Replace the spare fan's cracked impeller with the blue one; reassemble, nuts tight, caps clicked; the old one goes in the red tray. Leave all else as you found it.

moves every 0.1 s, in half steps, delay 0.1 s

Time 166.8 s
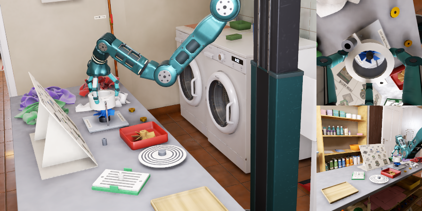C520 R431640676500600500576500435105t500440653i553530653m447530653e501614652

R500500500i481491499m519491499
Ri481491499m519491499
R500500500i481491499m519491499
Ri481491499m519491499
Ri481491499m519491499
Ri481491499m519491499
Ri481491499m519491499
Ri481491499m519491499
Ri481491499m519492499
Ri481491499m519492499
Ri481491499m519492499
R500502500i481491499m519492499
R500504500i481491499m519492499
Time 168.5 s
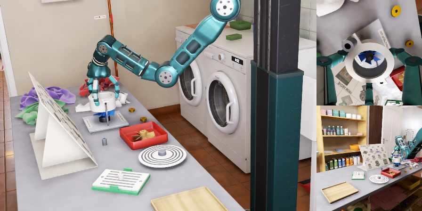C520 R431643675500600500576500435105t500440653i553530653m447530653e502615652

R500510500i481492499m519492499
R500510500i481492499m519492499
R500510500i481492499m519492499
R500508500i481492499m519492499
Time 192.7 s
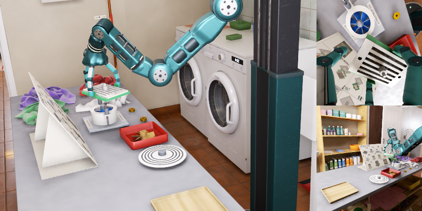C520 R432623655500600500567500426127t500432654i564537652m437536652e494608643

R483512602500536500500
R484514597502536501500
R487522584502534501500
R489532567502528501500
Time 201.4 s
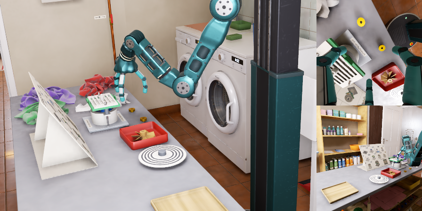C520 R463642676500600501573501432119t500432653i559534653m442533653e523628650

R563572486498476499500t500504500i490494500m510494500
R546566490498484499500t500506500i490495500m510494500
R524554494500490500500t500508500i490494500m510494500
R508536497t500508500i490494500m510494500
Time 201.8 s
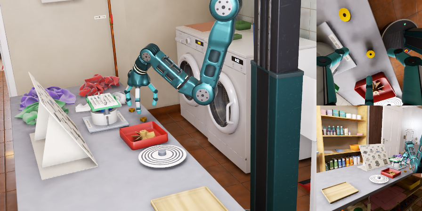C520 R472656674500600500582500442097t500439653i548527653m454527653e539634646

R503520500t500508500i490494500m510494500
R499510502t500508500i490494500m510494500
R499506502t500508500i489494500m511494500
Rt500510500i489494500m511494500
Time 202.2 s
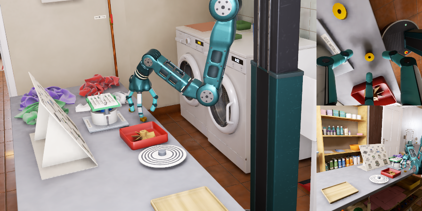C520 R473659674500600500582500443072t500449653i536521653m466520653e541635646

Rt500512500i489494500m510494500
Rt500512500i495497500m505497500
Rt500513500i495497500m504498500
Rt500512500
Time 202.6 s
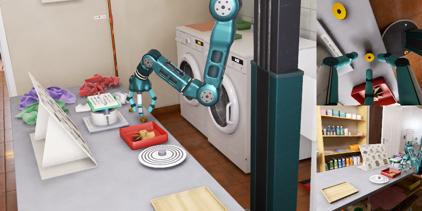C520 R473659674500600500582500442049t500463653i527515653m474515653e541635646

Rt500503499i493496498m506497498
Rt500502500i499499500m501500500
Rt500503500
R500502500t500504500
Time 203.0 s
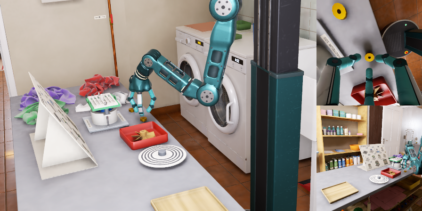C520 R473659674500600500582500442040t500469653i523513652m477513652e541635646

R501510498
R501518498
R501528498
R500534500t500503500i497498500m503498500
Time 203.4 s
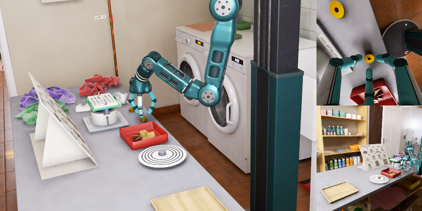C520 R473663674500600500582500442039t500472652i524514653m476514653e543635645

R500528500t500505500i495497500m505497500
R500518500t500505500
Rt500505500i495497500m505497500
R500502500t500503500i499499500m501499500
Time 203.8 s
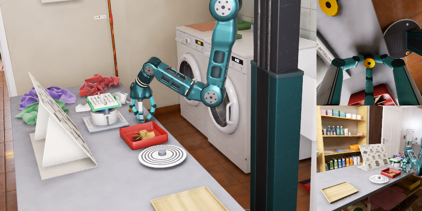C520 R473667674500600500582500442029t500477652i519511653m481511653e545635645

Rt500503499i495497498m505497498
Rt500506497i491495495m509495495
Rt500507497i490494495m510494495
hold
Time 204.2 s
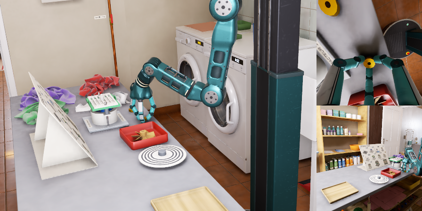C520 R473667674500600500582500442025t500479652i518510652m483510652e545635645

hold
R500486500i490494495
R496468502
R481444507500502500500t500507497m510494495
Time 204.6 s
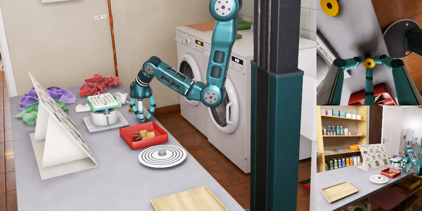C520 R473664674500600500582500442024t500479652i517510652m483510652e543635645

R464424514500504500500
R446420519500506500500t500508497i489493495m511494495
R431424524498506499500
R424426526
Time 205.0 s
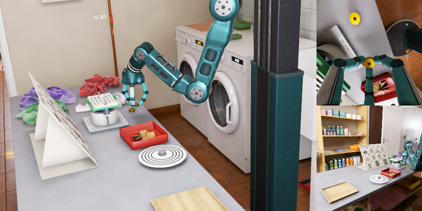C520 R462648678500600500580500439024t500480652i518510652m483510652e526630651

R422428528i488493494
R418440529
R411450531502496501500t500508496m512493494
R409458531502492501500t500509496i487492493
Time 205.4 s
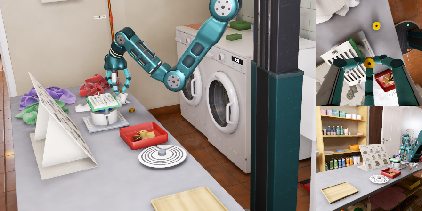C520 R443634684501600500580499440024t500480652i518510652m483510652e506617657

R411466531502490501500
R427482526500490503500
R449496519500492503500
R472506510502494501500
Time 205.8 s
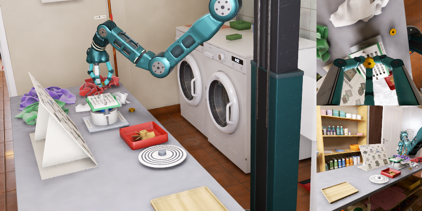C520 R428630690501600500584499446024t500480651i517510652m483510652e496606662

R487508502
R496508499
R500508500500500503500
hold
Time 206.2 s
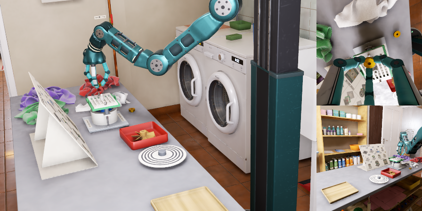C520 R426632690500600500585500447024t500480651i517510652m483510652e495606662

hold
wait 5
R500500500
R498502499
R498506499
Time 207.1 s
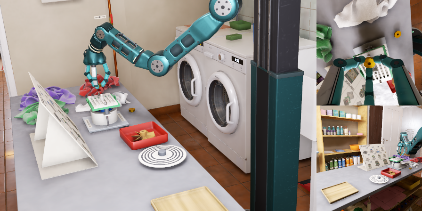C520 R426632691500600500585500447024t500480651i517510652m483510652e496606662

R500508500
R500510500
R500510500
R500510500
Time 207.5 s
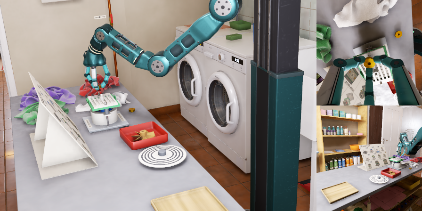C520 R426634691500600500585500447024t500480651i517510652m483510652e496607662

R500510500
R500510500
R500510500
R503510500
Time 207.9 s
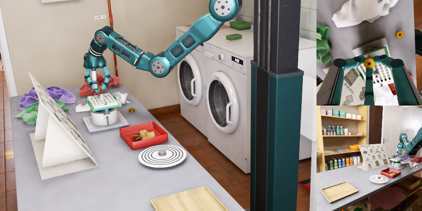C520 R426636691500600500585500447024t500480651i517510652m483510652e497607662

R503510500
R500508500
R500508500
R500510500
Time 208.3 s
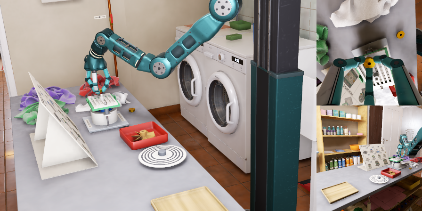C520 R426638691500600500585500447024t500480651i517510652m483510652e498608661

R500510500
R500506500
hold
R500502500
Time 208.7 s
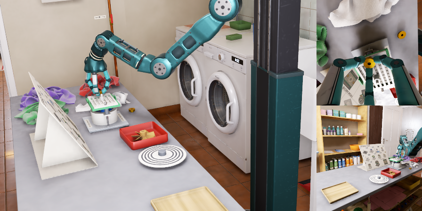C520 R426640691500600500585500447024t500480651i517510652m483510652e498609661

hold
hold
R500500500500498500500i488493494m512494495
R500498500500504500500
R500498500498542499500t500508496m511495495
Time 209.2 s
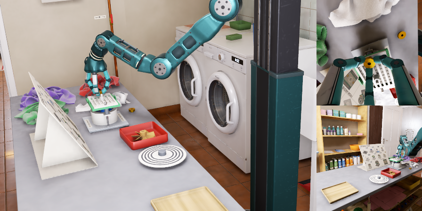C520 R426640691500600500584500446024t500480651i517510652m483510652e498609661

R501498498498582499500
R501498498500602500500t500507497i489493495m510495496
R501498498501604498500t500508497m511495495
R501498498501606498500t500509496i488493494m512494494
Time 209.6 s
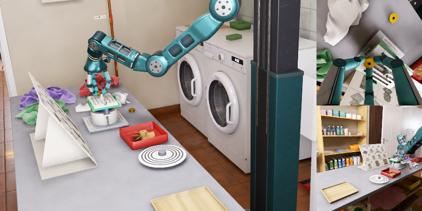C520 R426640691500600499530499405024t500479651i517510652m483510652e492603658

R500498500501604498500m512494494
R500498500501600498500m512494494
R501498498500588500500t500506497i491495496m509496496
R501498498500558500500t500502499i497498499m503499499
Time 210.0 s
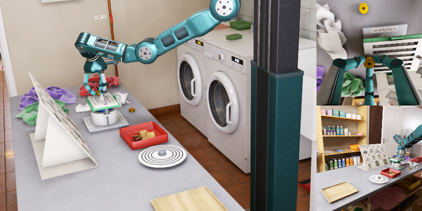C520 R426640691500600500459500409024t500479651i517510652m483510652e482587659

Rt500499500i501500500m499500500
R501498498500472500500t500499500i501501500m499501500
R501498498500430500500t500498500i502501500m499501500
R501500498500408500500t500498500m498501500
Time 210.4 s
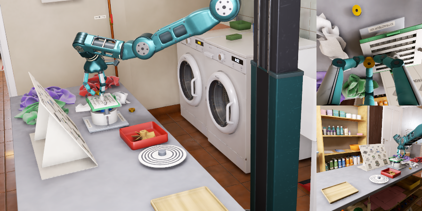C520 R426640691500600499472499404028t500477652i519511652m481511652e484591658

R500500500500400500500t500498500
R500500500502396501500
R500500500502394501500t500499501i499500500m501500500
R502500501500394500500t500503501i498499500m502499500
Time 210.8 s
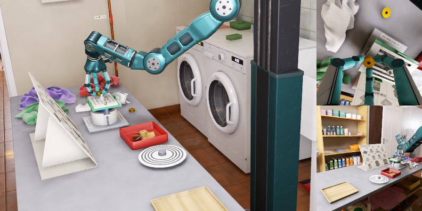C520 R426640690500600500548500412031t500475652i520511652m480512652e494605658

R502500501500396500500
R500500503500426500500t500501499i498499499
R500500503499470502500t500503498i493496497m506497498
R500500500499526502500t500507496i489493494m510494495
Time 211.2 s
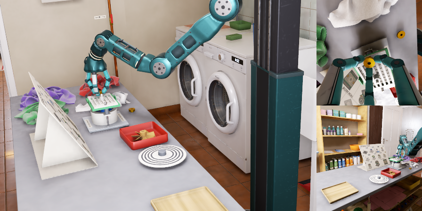C520 R426640691500600500586500448027t500477652i518511652m481511652e498608661

R501500498500574500500t500505498i491495496m508495496
R500500497500600500500t500505498m508495496
R498500499500606500500t500506498i491495496m509495496
R500498500501606498500t500507497i489494495m510494495
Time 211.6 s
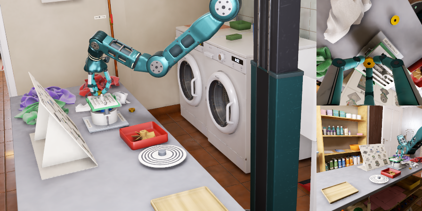C520 R426640691500600499537499407025t500478651i517510652m483510652e493604658

R500498500501606498500t500508497i488493494m511494494
R498500499501602498500
R498498499501596498500t500506497i490494495m510494495
R500498500501570498500t500503499i495497498m504498498
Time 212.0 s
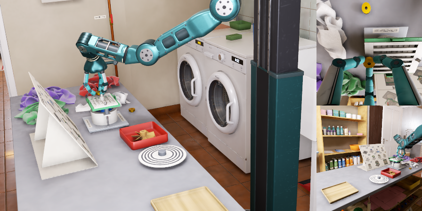C520 R426640691500600500462500407024t500479651i517510651m483510651e483588659

R501498498500538500500t500499500i501500500m499500500
R501498498500514500500t500499500m499501500
Rt500498500i501501500m499501500
R500498500500500500500
